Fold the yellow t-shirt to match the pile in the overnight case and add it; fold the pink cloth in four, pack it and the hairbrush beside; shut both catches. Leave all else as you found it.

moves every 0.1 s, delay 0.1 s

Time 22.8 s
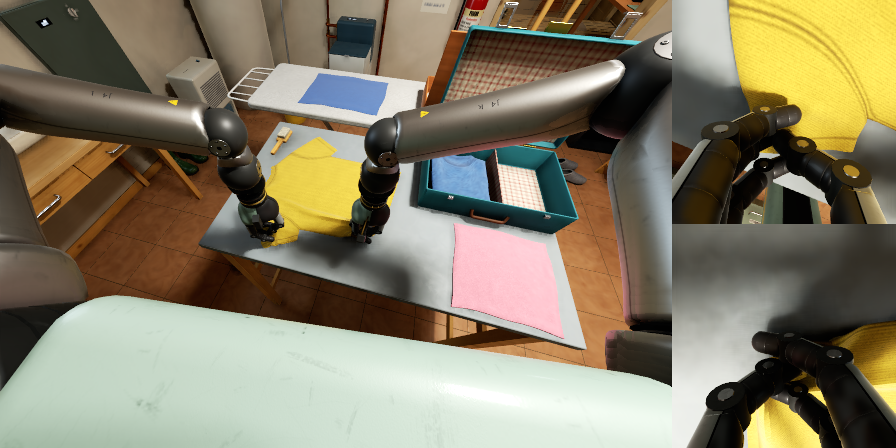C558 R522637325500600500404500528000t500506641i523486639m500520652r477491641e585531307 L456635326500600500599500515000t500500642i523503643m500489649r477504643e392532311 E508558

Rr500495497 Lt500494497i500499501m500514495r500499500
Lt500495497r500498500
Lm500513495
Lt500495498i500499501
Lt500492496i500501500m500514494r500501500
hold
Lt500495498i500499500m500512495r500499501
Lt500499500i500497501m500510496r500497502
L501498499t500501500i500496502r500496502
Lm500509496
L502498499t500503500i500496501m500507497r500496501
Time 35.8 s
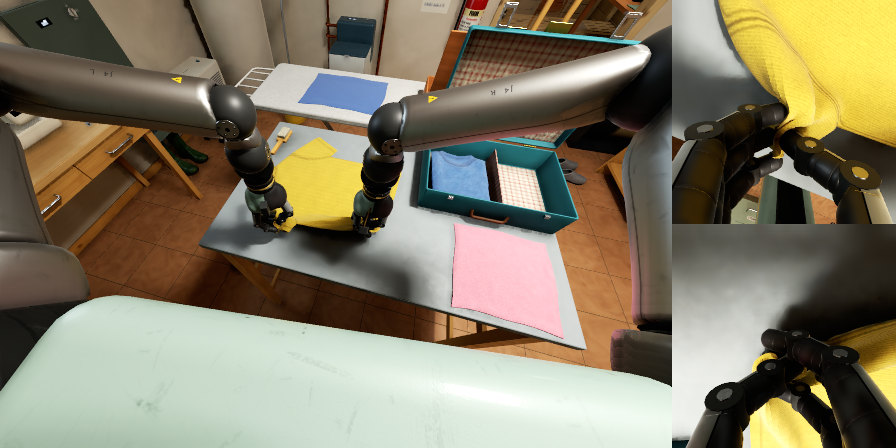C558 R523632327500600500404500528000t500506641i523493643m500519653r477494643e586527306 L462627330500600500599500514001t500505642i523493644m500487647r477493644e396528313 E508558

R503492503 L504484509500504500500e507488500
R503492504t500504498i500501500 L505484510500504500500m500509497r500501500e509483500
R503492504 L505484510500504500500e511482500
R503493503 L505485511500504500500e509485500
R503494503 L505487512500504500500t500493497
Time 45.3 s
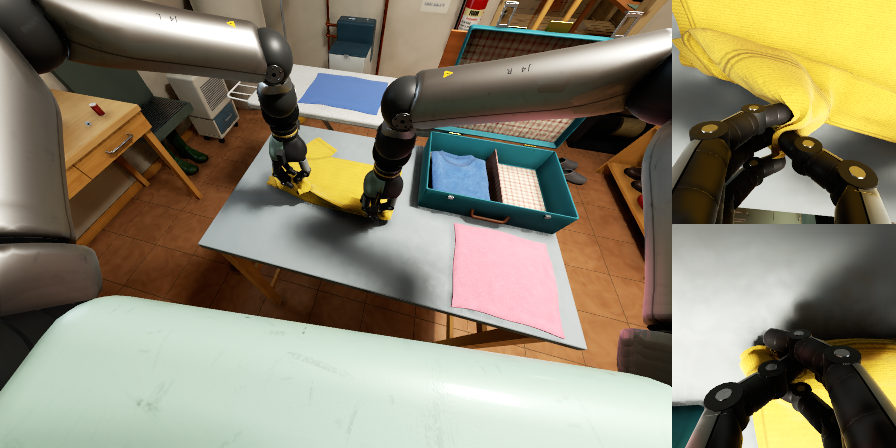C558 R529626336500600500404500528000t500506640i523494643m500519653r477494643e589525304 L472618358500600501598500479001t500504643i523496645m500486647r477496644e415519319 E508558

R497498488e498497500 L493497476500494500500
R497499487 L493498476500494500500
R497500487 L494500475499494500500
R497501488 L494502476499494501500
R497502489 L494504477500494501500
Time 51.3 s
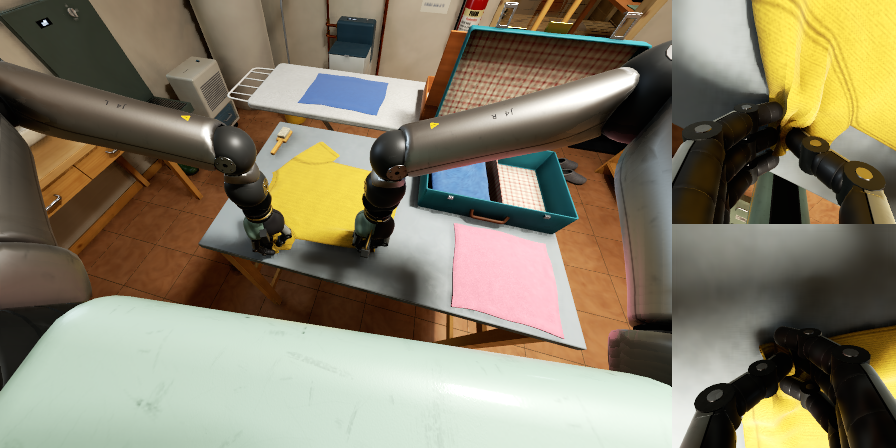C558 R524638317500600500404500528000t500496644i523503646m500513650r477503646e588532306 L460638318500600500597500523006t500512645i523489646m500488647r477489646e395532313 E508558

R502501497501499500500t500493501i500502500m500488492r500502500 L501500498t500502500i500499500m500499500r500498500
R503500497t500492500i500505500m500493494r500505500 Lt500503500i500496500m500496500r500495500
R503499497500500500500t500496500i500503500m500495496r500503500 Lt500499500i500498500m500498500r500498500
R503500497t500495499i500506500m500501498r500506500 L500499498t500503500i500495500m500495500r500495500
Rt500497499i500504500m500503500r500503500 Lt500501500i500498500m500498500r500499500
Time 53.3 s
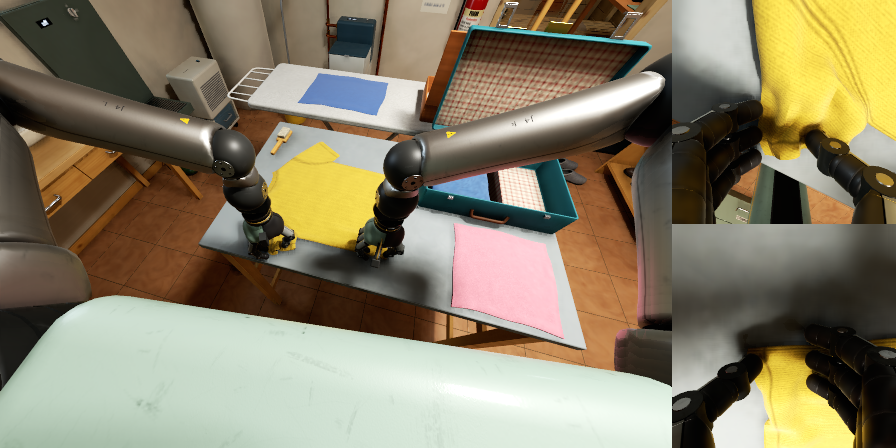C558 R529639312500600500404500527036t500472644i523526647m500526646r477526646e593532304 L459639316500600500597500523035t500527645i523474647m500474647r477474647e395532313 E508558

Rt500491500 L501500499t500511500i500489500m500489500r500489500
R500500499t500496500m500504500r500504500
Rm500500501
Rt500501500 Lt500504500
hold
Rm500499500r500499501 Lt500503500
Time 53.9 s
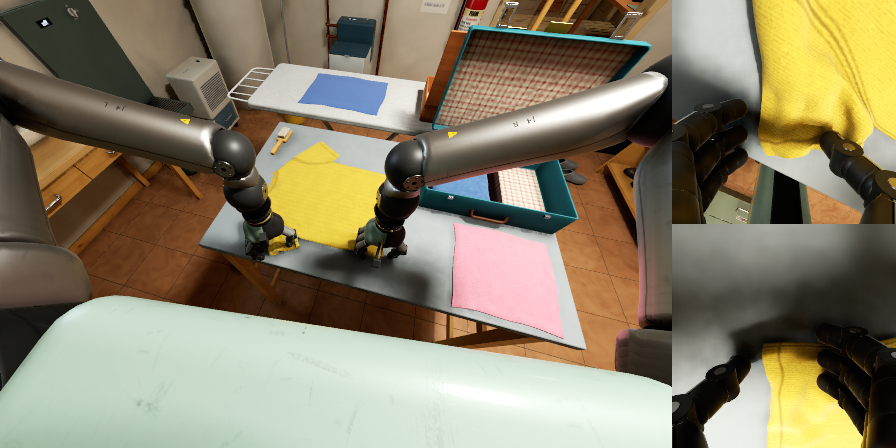C558 R530639312500600500404500527053t500464644i523534647m500535647r477535646e593532304 L460639316500600500597500523059t500539645i523462647m500462647r477462647e396532313 E508558

Lt500501500
R501499499 L500498499
R501494498500498500500m500499500 L500494499500498500500t500499500
R501489498500495500500t500501501i500499500r500499500 L501489499500495500500i500501500m500501500r500501500
R500487499500492500500t500502500m500498500r500498500 L501486499500491500500t500496500i500502500m500502500r500502500
R500487499500489500500t500506499i500497499m500497499r500496499 L500485499500489500500t500499500
R500490499500487500500t500501500i500499500m500499500r500499500 L500489499500487501500t500497500
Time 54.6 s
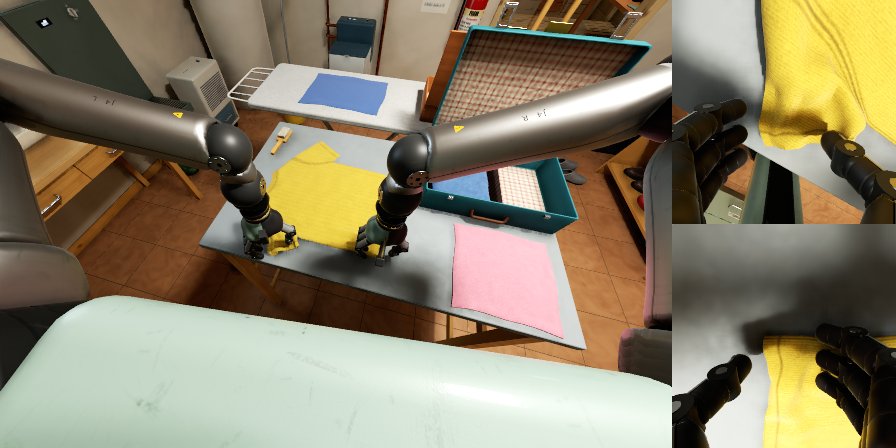C558 R530635311500600500402500520051t500464645i523533647m500533647r477533647e594529303 L460635316500600500595500530059t500539645i523463647m500463647r477463647e394530312 E508558

R501494499500485500500t500501500e499492498 L500494499501485501500t500499500
R501496500500484500500r500501500e499491498 L501497499500484500500
R501496500500484500500m500499500e499495499 L501497499500484500500t500499500
R500497499500485500500i500499500m500499500e500498500 L500496500500484500500i500501500r500501500
R501497499500485500500r500499500 L500496500500484500500
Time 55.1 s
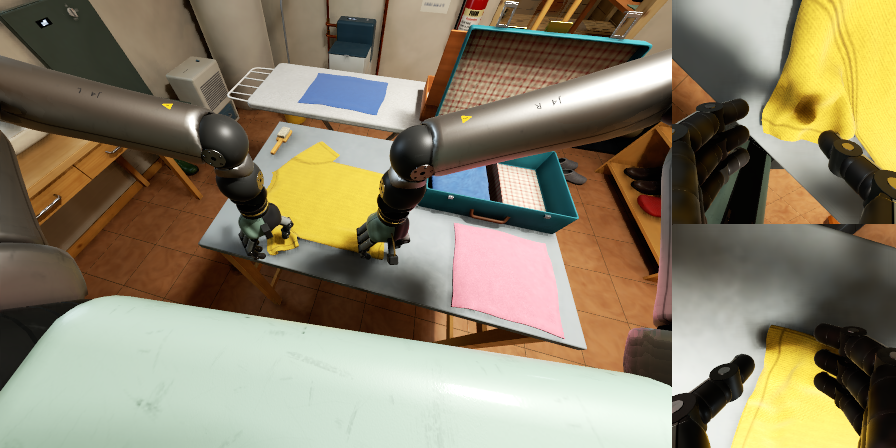C558 R530632312500600500400500492048t500467645i523532646m500532647r477532647e594525302 L459632316500600500584500555056t500537645i523464647m500464647r477464647e394529311 E508558

R501497499500484500500 L500497499500484500500m500501500
R501497500500484500500t500501500i500499500m500499500 L500498499501485500500t500499500i500501500m500502500r500501500
R501498500500485500500t500503500i500499500m500498500r500499500 L500498500501485500500r500501500
R501498500500485500500t500501500m500499500 L500497500500484500500i500502500r500502500
R500498499500484500500t500502500i500499500m500499500r500498500 L500497500500484501500t500499500e502497501
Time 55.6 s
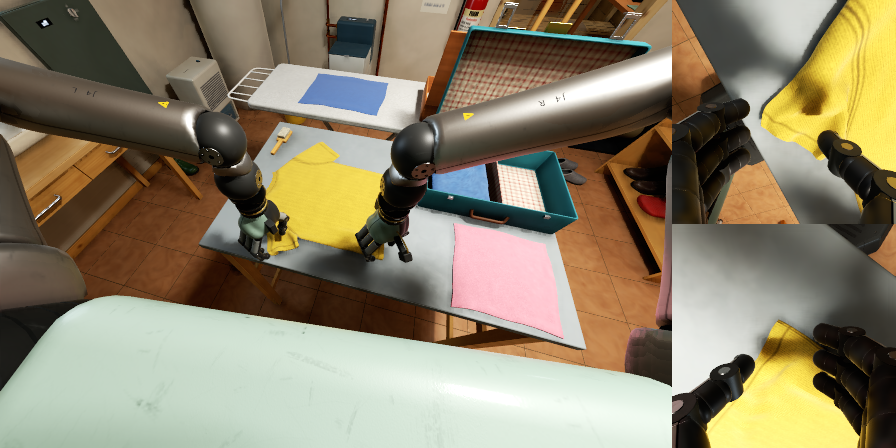C558 R530631312500600500407500464046t500467645i523531646m500531647r477531647e594524302 L459631317500600500564500577054t500537645i523465647m500465647r477465647e393529311 E508558

R500498500500484500500t500500501i500499500r500499500e498495499 L501498500500484501500m500501500
R501498500500485500500 L501498500500484500500t500499500
R501498500500485500500i500499500m500499500 L500498500500485500500t500498500i500501500m500502500r500501500
R501498500500484500500t500501500 L500498500500485500500
R501499500500484500500i500499500m500499500r500499500 L501499500500484500500i500501500r500502500
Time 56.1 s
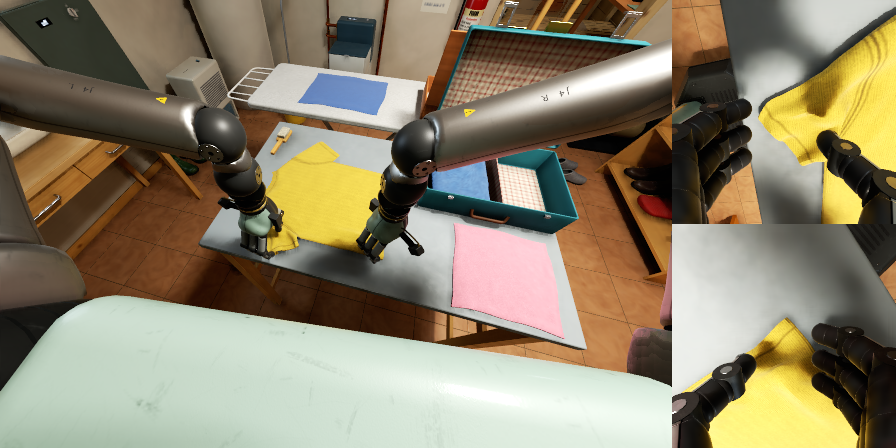C558 R530630312500600500421500438045t500468645i523530646m500530647r477530647e593521301 L459629317500600500538500593052t500536645i523466647m500466647r477466647e393528310 E508558

R501499500500485500500 L501499500500484500500
R501499501500485500500i500499500m500499500 L500499500501484500500r500501500
R501499501500485501500t500501500e498495499 L500499500501484500500t500499500i500501500e501498500
R501499500500484501500i500499500m500499500r500499500 L500499500500485500500r500501500
R501499501501484500500t500501500 L501498501500485500500t500498500i500502500m500501500
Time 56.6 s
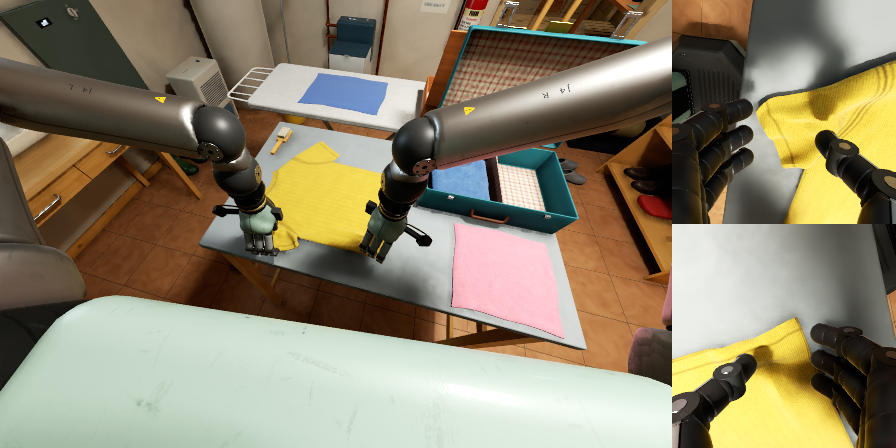C558 R530630313500600499443499418043t500469645i523529646m500529647r477529647e593519301 L459629318500600500508500600050t500535645i523467647m500467647r477467647e393529310 E508558

R501499501501485500500t500501500i500499500m500499500 L501499501500485500500m500502500
R500499501500486500500 L500499500500486500500
R501499500500488500500 L500499500500488500500
R501499500500491500500 L501499500500491500500
R501499500500494500500 L501499500500493501500
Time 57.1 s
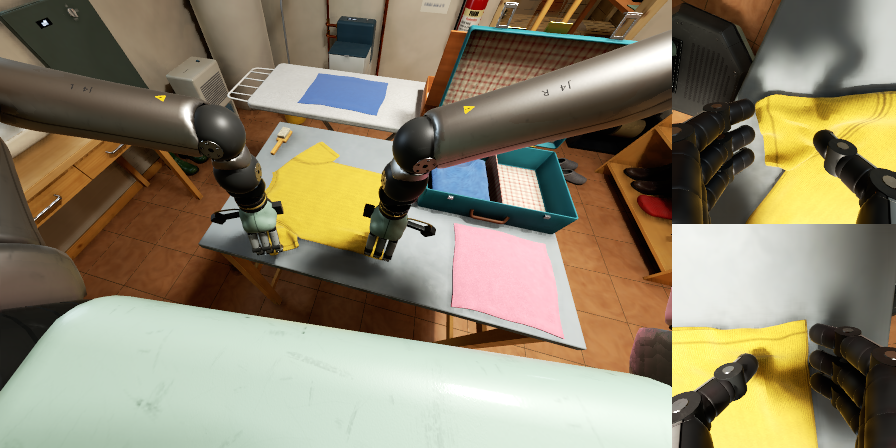C558 R530629314500600500467500406041t500470645i523529646m500528647r477529647e592518300 L459629319500600500482500598047t500533645i523468647m500469647r477468647e392529310 E508558

R500500499500497500500
R500500499
hold
hold
R498501499t500501500i500499500m500499500r500499500 L502501500501499500500t500499500i500501500m500501500r500501500
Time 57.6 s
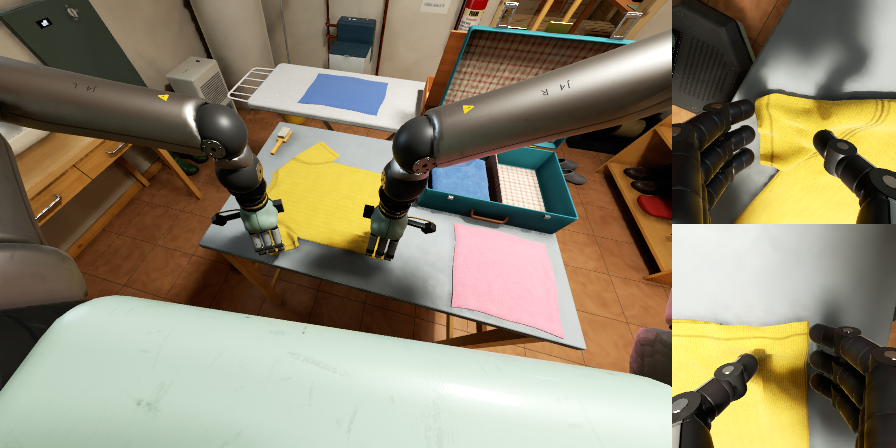C558 R530630314500600500473500404041t500470645i523529646m500528647r477529647e592518300 L459629319500600499476500597046t500533645i523468647m500469647r477468647e393529311 E508558

R495503500t500504499m500498500r500498500 L504503502t500498500i500502500m500502500r500503500
R493504501t500502500r500499500 L505504503500499499500t500496499i500502499m500503499r500502499
R493504502t500503499i500499500r500499500 L505504503500498499500t500498500
R495504501t500506498i500497499m500497499r500497499 L504505502t500497499i500502499r500502499
R496504500t500501500i500498500m500499500r500498500 L504505501501499500500t500495499i500503500m500503500r500503500
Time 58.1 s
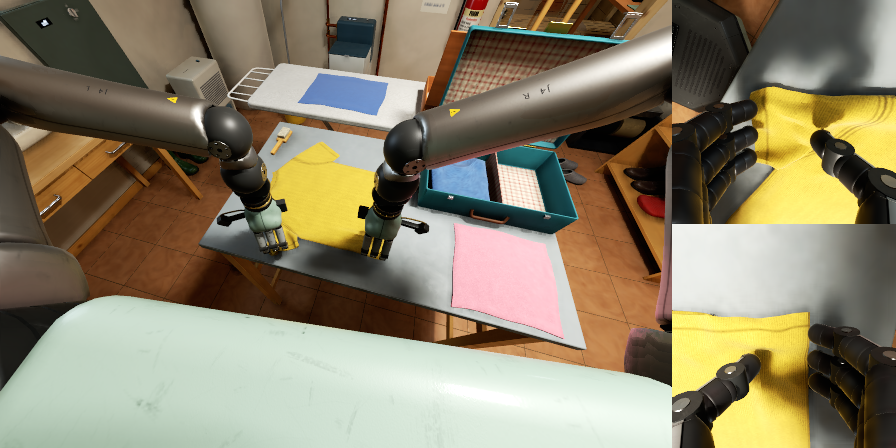C558 R527632315500600500473500404037t500472645i523528646m500527647r477527647e589520302 L461631321500600500473500596041t500531645i523471646m500471646r477470646e394530312 E508558

R497505500t500502500i500499500m500498500 L503504500501498500500t500499500i500499500m500499500r500499500
R498505500t500498501m500500501 L502504500t500496499i500501500m500502500r500501500
R499505499i500499500 L501505500500499500500t500500501m500501500
R500505499501500500500 L501506499t500498500
R500506499 L501506499t500495499i500503500m500503500r500503500
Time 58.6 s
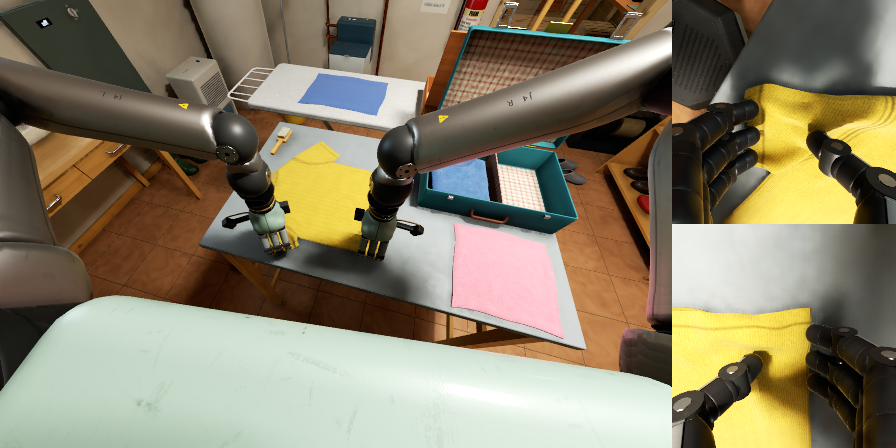C558 R526635316500600500473500404034t500473645i523526646m500525647r477526647e587522304 L462635322500600500471500596036t500528645i523472646m500473646r477472646e396532313 E508558

R500506499 L501506499t500501500i500501500m500500501r500501500
R501506499 L501506499m500499500
R501506498 L500506499e503501502
R501504498 L500504499
R501501499 L501500499
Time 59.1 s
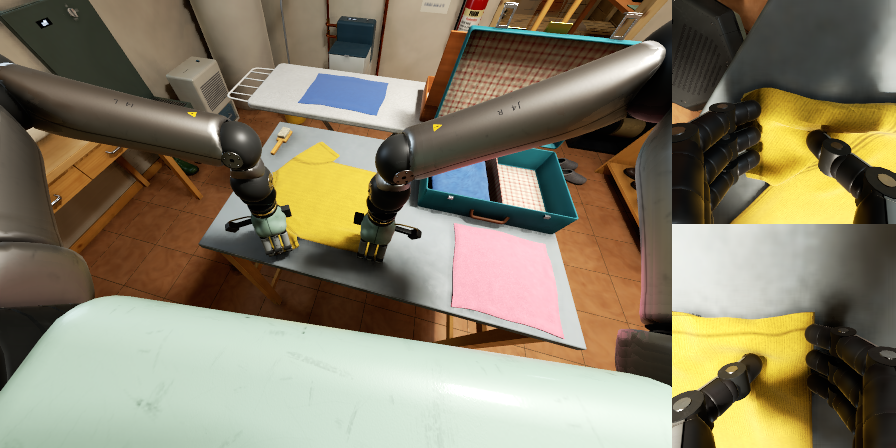C558 R526638316500600500473500404035t500473645i523525646m500526647r477526647e586524305 L462638322500600500471500596037t500528645i523473646m500473646r477473646e397534314 E508558

hold
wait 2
R500500499 L500500499
L500501499
R501501499 L501502499
hold
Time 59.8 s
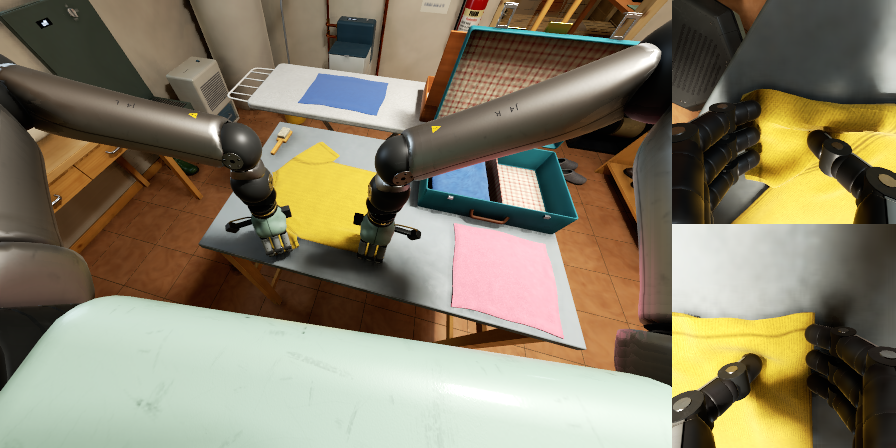C558 R526639316500600501473500404035t500473645i523525646m500526647r477526647e586525305 L462639322501600501471500596037t500528645i523473646m500473646r477473646e397534314 E508558

L501501499
R500500499m500500499 Li500499501
R500501499 Lr500500501
Rt500501500i500499500m500498499r500498500 L500501499t500499501i500500501m500501501
Rt500502500r500499500 Lt500498500
R501501500t500506499i500498500m500497500r500497500 L500501500t500494499i500502500m500503500r500502500
R501501501t500510497i500496499m500495499r500496499 L500502501t500490497i500505499m500505499r500505499
Ri500496499m500495499r500495499 L500501501t500490497i500506499m500505499r500506499
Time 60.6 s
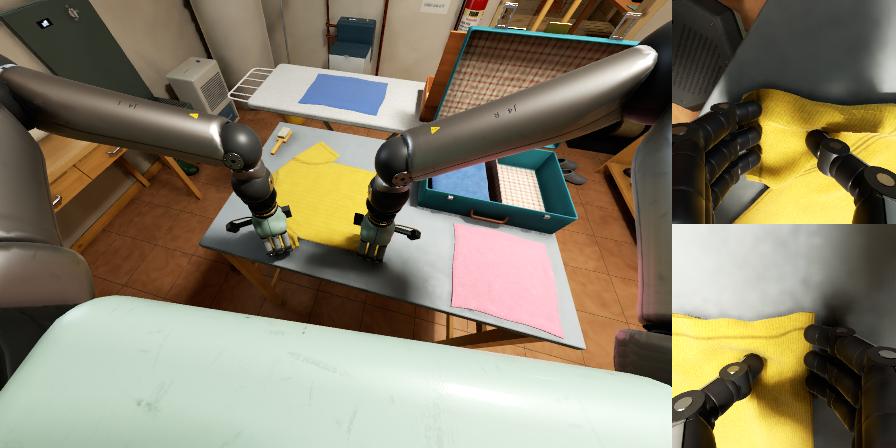C558 R526639316500600501473501404030t500475644i523524646m500523646r477524646e586525305 L462639322501600500471500596033t500526645i523474646m500474647r477474647e397535315 E508558

R501501500t500508498i500495499m500495499 L500501501t500492498m500505499
R501500501m500496500r500496499 L500501501t500494499i500504500m500504500r500504500
R501500501t500504500i500497500 L500501501i500504500m500504500r500504500
R501501500t500503500i500497500m500497500r500497500 L500501501t500496500
R501501500t500503500i500497500m500497500r500497500 L499501501t500496500i500504500m500503500r500504500
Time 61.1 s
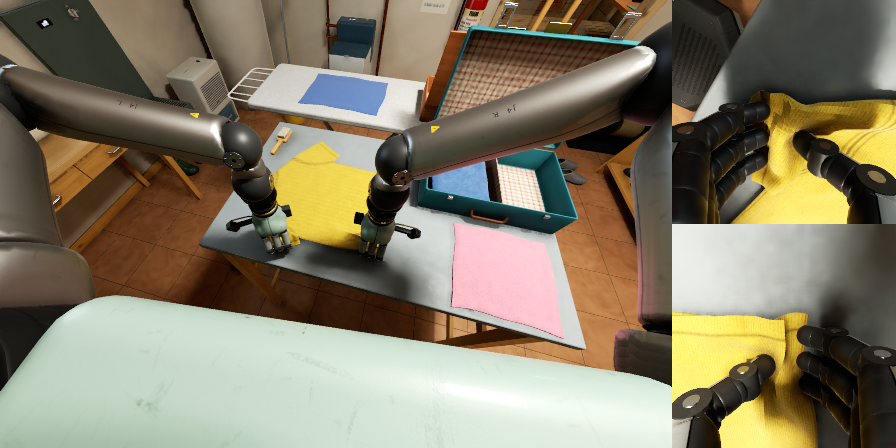C558 R526640317500600500473500404015t500484642i523519645m500517645r477518645e586526305 L462639323501600500471500596017t500516642i523481645m500481645r477481646e397535315 E508558

R501501501t500503499i500497500m500497500r500497500 L499501501m500503500
R501501501t500503499i500497500m500497500r500497500 L500501502t500497500i500504500m500504500r500503500
Rt500503499 L500501502t500497500r500503500
R501501500t500503500i500498500m500498500r500498500 Lt500497500i500503500m500503500r500503500
R501501501m500498500r500498500 L500501501t500497499i500503500m500503500r500503500
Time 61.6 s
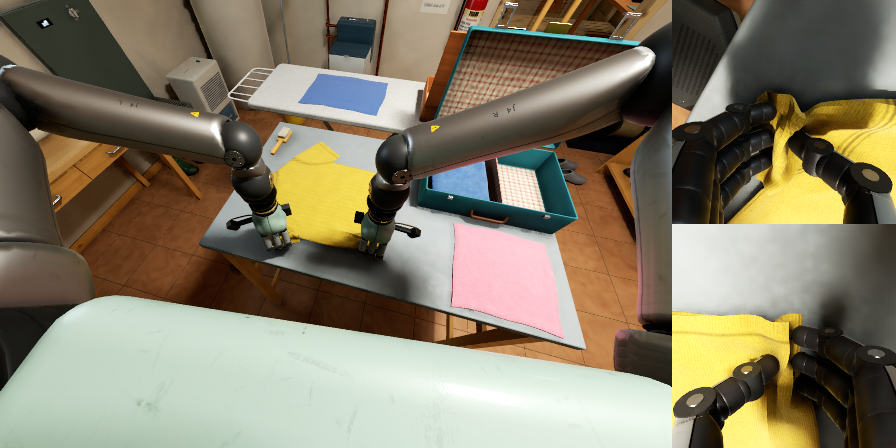C558 R526640318500600500473500404008t500488642i523515645m500514645r477515645e586526305 L462639324501600500471500596009t500512642i523485645m500485645r477485645e397535315 E508558

Rt500502500i500498500 Lt500497499i500503500m500503500r500503500
R501501501t500502500m500498500r500498500 L499501501t500497499i500503500
Rt500502500i500498500m500498500r500498500 L499501501m500502500r500502500
R501501501t500502500 L500501501t500497500i500502500m500502500r500502500
Ri500498500m500498500r500498499 L500501501
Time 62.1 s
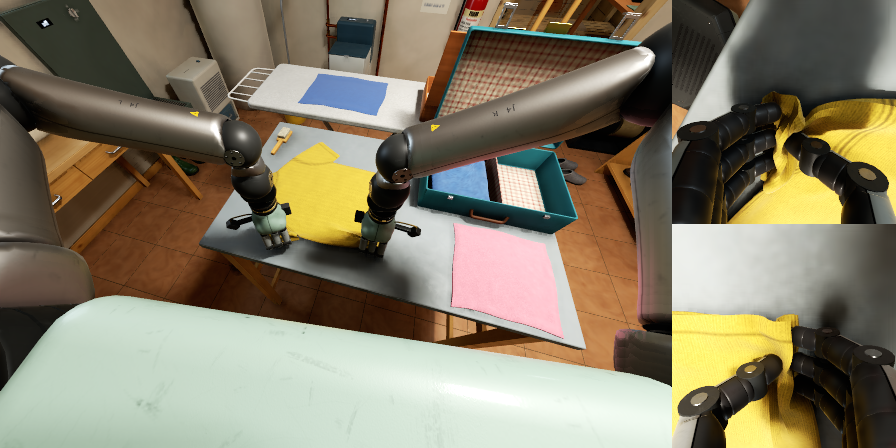C558 R527640318500600500473500404004t500490642i523513645m500512645r477513645e586526305 L461640324501600500471500596003t500509642i523489645m500488645r477489645e396535315 E508558

R501501501t500502499 L500501502m500502500
R501501501t500502500m500497500r500498500 Lt500497499i500502500m500503500r500502500
R501501501i500499500 L500501501t500497499
R501501501 L499501501i500502500
R502501501t500502500i500498501r500498500 L499502502t500496499
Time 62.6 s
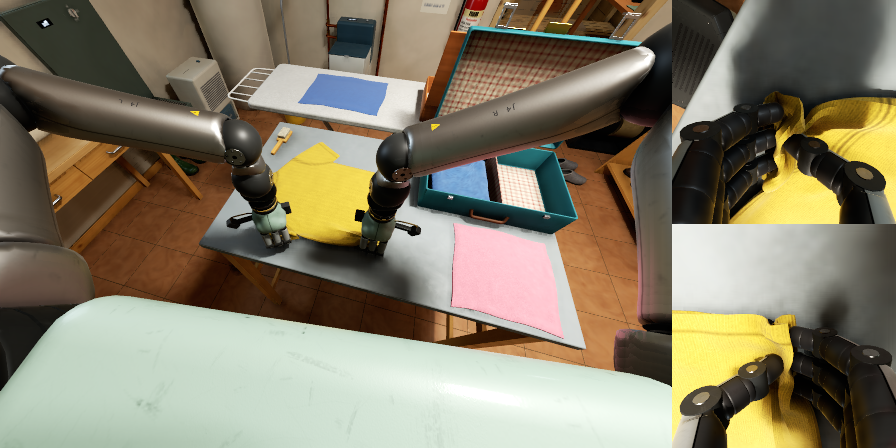C558 R527640319500600500473500404003t500491642i523511645m500511645r477511645e587526305 L461639325501600500471500596001t500508642i523491645m500489645r477491645e396535315 E508558

Rt500503499i500498500 Lm500503499r500501500
R501501500m500496499 L500501500i500501500m500504499
Rt500503499i500498500r500498500 Li500502500r500501500
hold
L500501500r500501500
Rt500503499
Rm500495499 Lr500501500
Lt500496499
Rt500504499r500498499
Ri500499500 Lr500501500
Lt500496498i500501500m500505499
Lr500502500
R501501500
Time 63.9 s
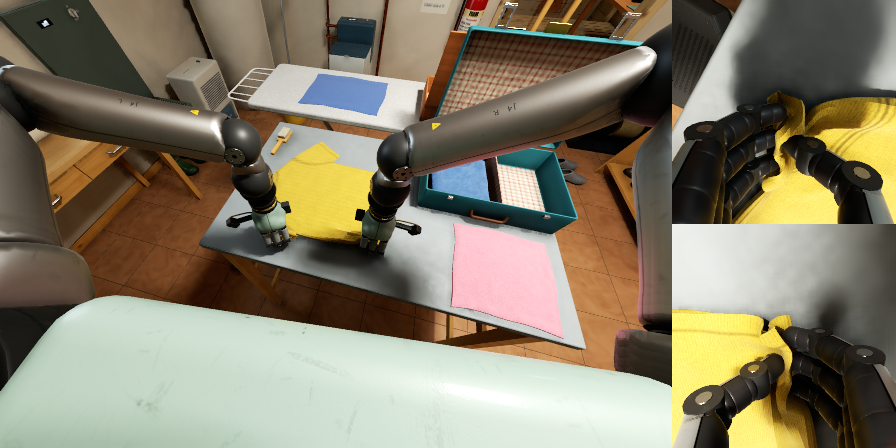C558 R527640319500600500473500404002t500492643i523509645m500511646r477509645e587526305 L461639325501600500471500596001t500507643i523492645m500488646r477492645e396535315 E508558

R501499500 L501499501500501500500i500502500
R501498500 L501495502500502500500
R501496500 L501491504500504501500t500495498m500506499
R501493501500500500500i500499500m500494499 L502486504500505501500
R501491501 L503483505500506500500
R501491501 L503482506500507500500
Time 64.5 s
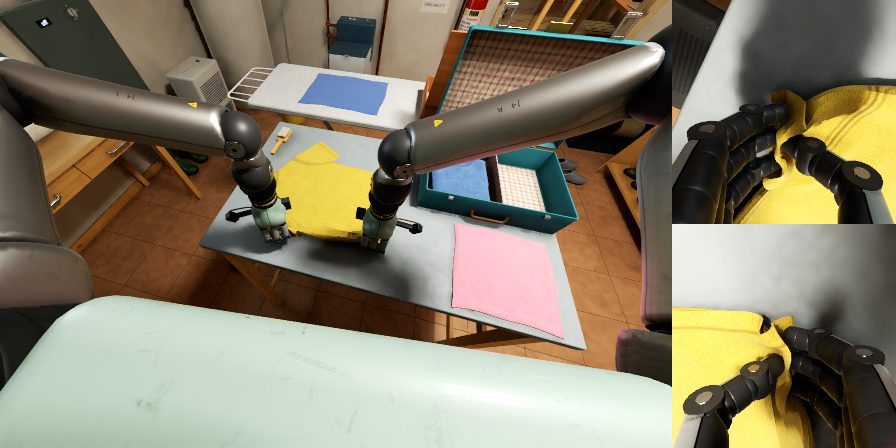C558 R527638320500600500473500404002t500492643i523508645m500511646r477509645e587525304 L461636327500600500476500597001t500507643i523494645m500488646r477493645e397533314 E508558

R502492501t500505498i500498499r500498499 L503483508500508500500r500501499
R502493502500501500500r500498500 L504483509500509500500i500501500m500506498
R502493503 L504483510500509501500
R502492503i500499500 L505484511500509501500
R502492503m500494498 L505485511500509500500
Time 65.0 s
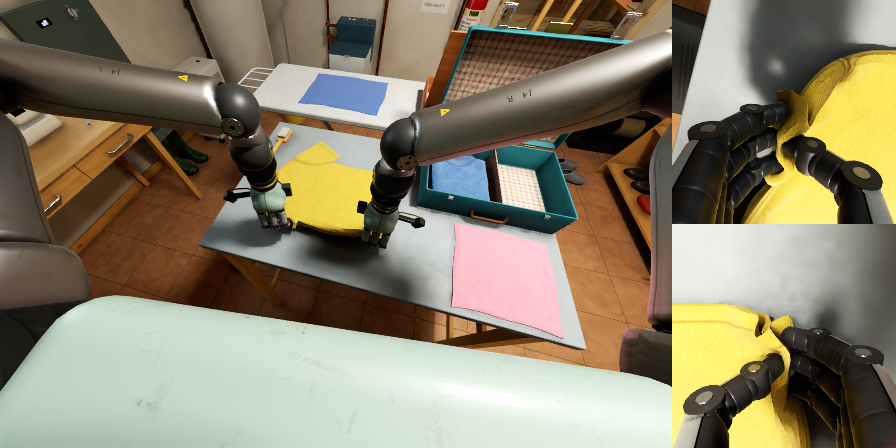C558 R528634321500600500472500404001t500492643i523507645m500511647r477507645e588522303 L463627332500600500491500600001t500507643i523494645m500489647r477494645e398528314 E508558

R502493503 L504486512500509500500
R502494503 L505487514501509500500
R502495503 L506488514501509500500e509491502
R503496504 L506490515500510500500e511491503
R503496504500501500500 L506492516500511500500
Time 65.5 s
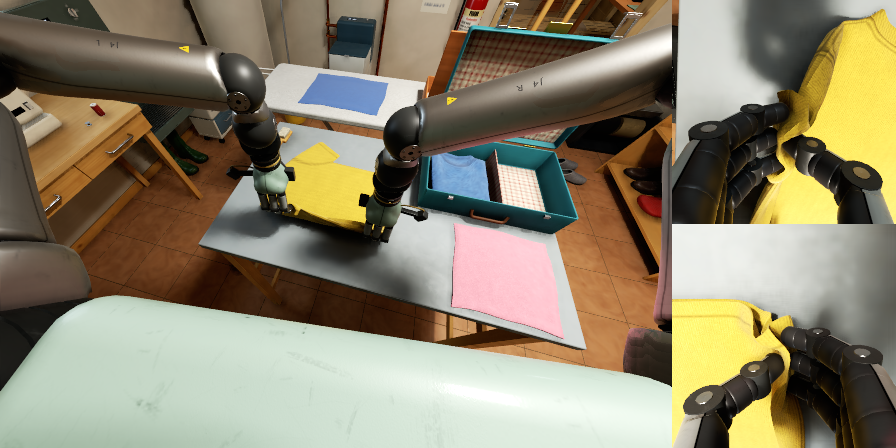C558 R529630323500600500472500404001t500492643i523507645m500511647r477507645e589520302 L466620339500600500508500600001t500507643i523495645m500488647r477494645e401523314 E508558

R503497505 L506495517500511500500
R503498505 L506498517500511500500
R503499504 L506501517500511500500
R502500504 L506503517500511500500
R502502504500501500500 L506505517501511500500
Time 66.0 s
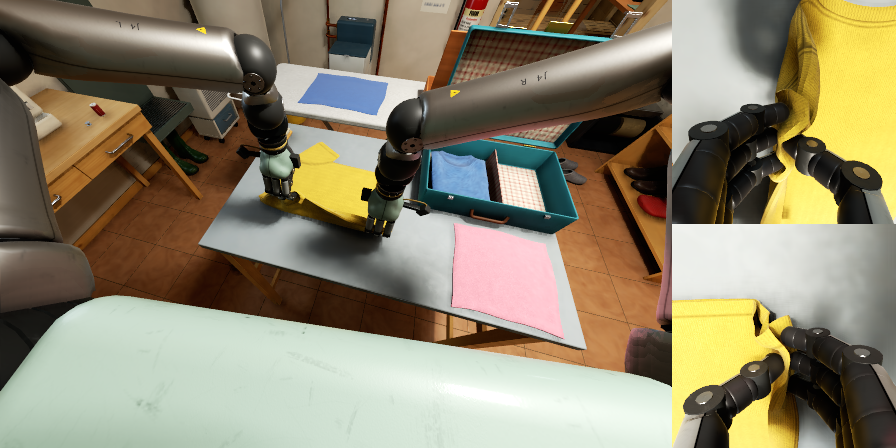C558 R530629326500600500471500404001t500492643i523507645m500511647r477507645e590520302 L469618349500600500529500596001t500507643i523495645m500488647r477494645e407521317 E508558

R502503504 L506508516501511500500
R502503504 L506510514500510500500t500495498
R502504503 L505511513500510500500
R502505503 L504512512501510500500
R502505502 L504513511501509500500
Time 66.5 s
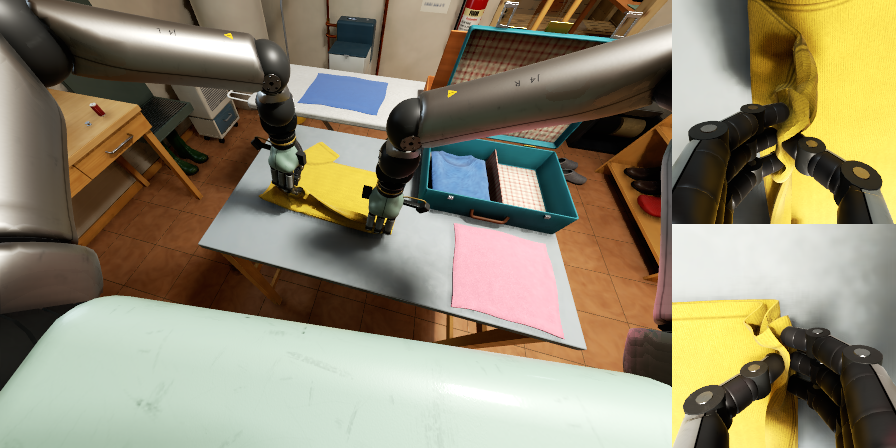C558 R531631329500600500470500404001t500492643i523507645m500511647r477507645e589521302 L471623358500600500548500588001t500507643i523495645m500488647r477494644e414523320 E508558

R502504502 L503513509500508500500m500507498
R502504502 L503511507500507500500
R501503501 L503509505501505500500
R501502500 L502506503501503500500r500501500
hold
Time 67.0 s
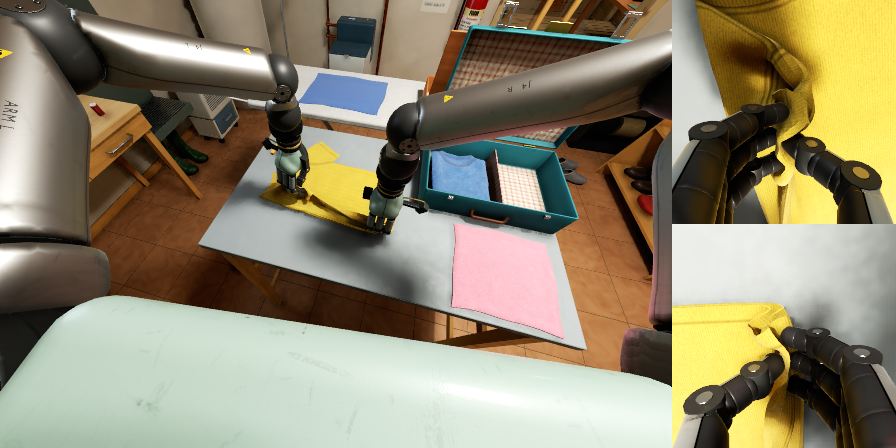C558 R532634331500600500470500405001t500492643i523507645m500511647r477507645e589523303 L473630363500600500560500580000t500507643i523495645m500488647r477494644e419527323 E508558

R500500498500501500500
R500499498
hold
hold
R500498498 L500496497
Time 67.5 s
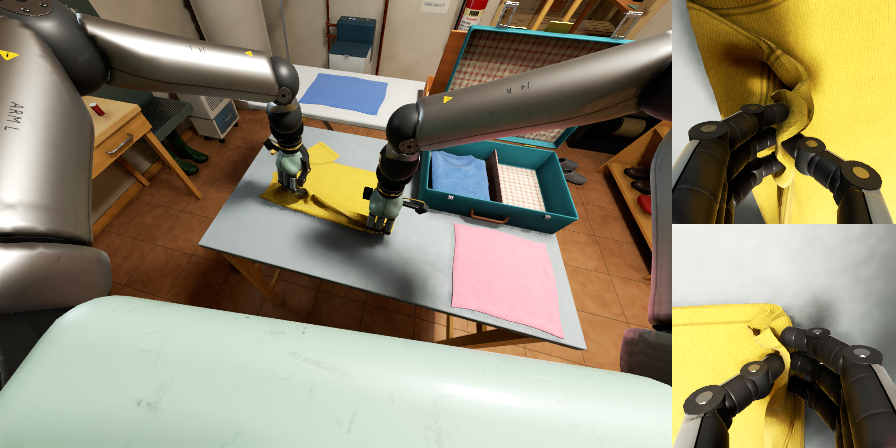C558 R532634331500600500470500405001t500492643i523507645m500511647r477507645e589523303 L473630363500600501560500580000t500507643i523495645m500488647r477495645e419527323 E508558

R500497497 L499493494500499500500
R499496496 L498490491500497500500
R499495495501499500500 L497487489500495500500e495492496
R499495494 L496486486500494500500
R499495493 L495486484499494500500
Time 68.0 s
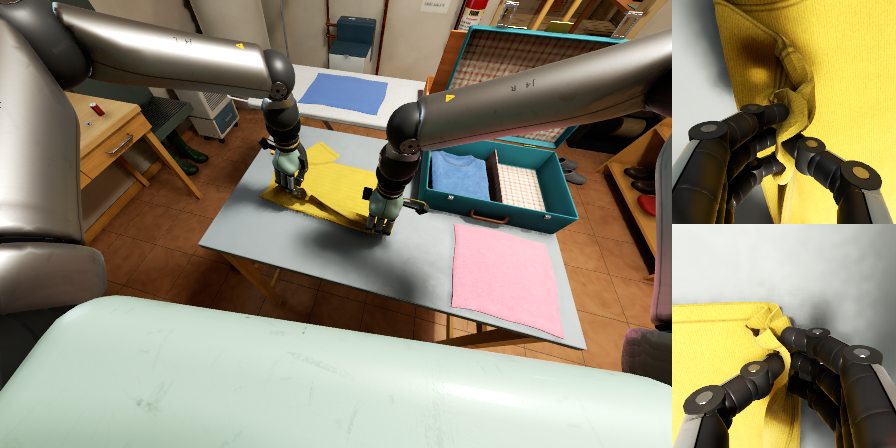C558 R531632329500600500470500404001t500492643i523507645m500511647r477507645e589522303 L472626360500600501556500583000t500507643i523495645m500488647r477495645e416525321 E508558

R498496492500499500500e498496499 L495489483499493500500
R497497492e497496500 L495493483500493500500
R497499491 L495496482500491500500
R498500490 L495498481500489500500
R498501490 L495500480500487500500
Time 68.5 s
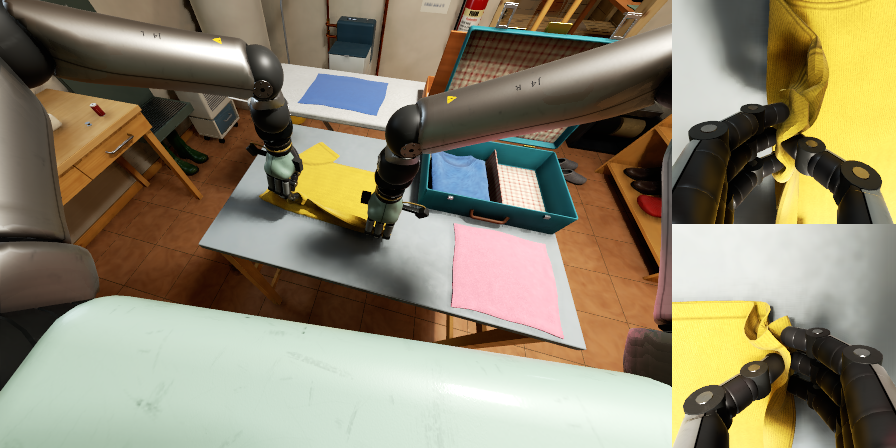C558 R530632325500600500471500404001t500492643i523507645m500511647r477507645e589521302 L469622351500600500543500590000t500507643i523495645m500488647r477495645e410523318 E508558

R497500490 L495501480500487500500
R497501489 L495503480500488500500
R497503489 L495505481500489500500
R497505489 L495510481499489500500
R497506489 L495514483499491500500
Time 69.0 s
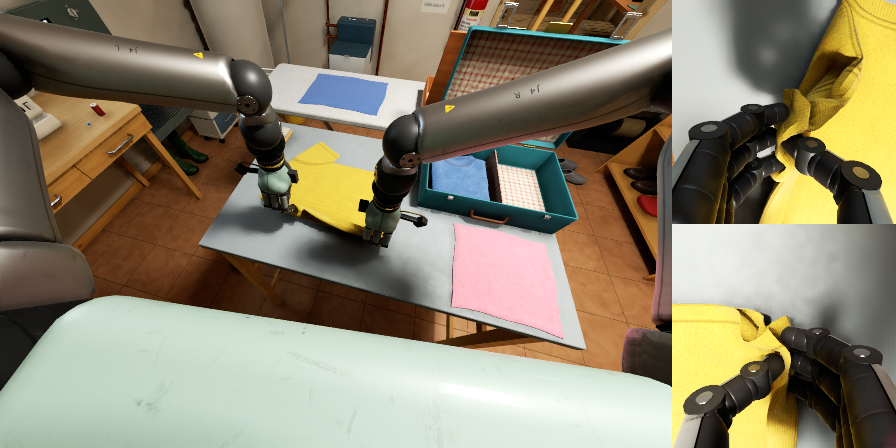C558 R528633320500600500471500404001t500492643i523507645m500511647r477507645e589521303 L466624341500600500521500598000t500507643i523495645m500488647r477495645e403525316 E508558

R498505492 L497513487500494500500
R499503496 L499508494
R501500500500501500500 L502503504500504500500
R503498504 L505500514500510500500e511497505
R504497508500501500500 L507499520500513500500e514494506
